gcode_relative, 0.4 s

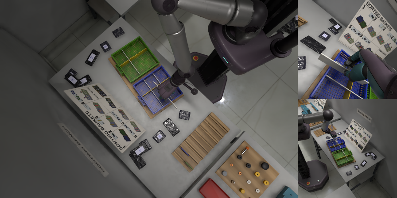R 431 82 887, 0 0 -100, 97 23 0, 0, tips 15 39 124, 24 52 125, 6 52 125, -10 42 56, -22 42 51. Base. Camera 607 217 1972, -7 -15 -99, -89 45 0

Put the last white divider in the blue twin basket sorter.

G91 G1 X4.9 Y-110.5 Z-0.7 A0.2 B-0.1 C-1.6 S0.0
